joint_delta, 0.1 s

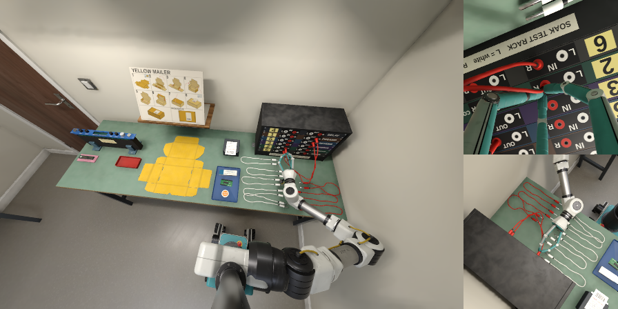R joints 42 67 -81 113 -43 -52 75, 658 -284 949, 99 1 -16, 12 64 76, 1, tips 0 -2 199, 13 4 199, -3 5 201. Torso joints 353. Base. Camera 71 0 1862, 50 9 -86, 16 -99 -1

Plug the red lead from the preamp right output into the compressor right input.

R497487507467463516528499t500508498i491498498m512490494
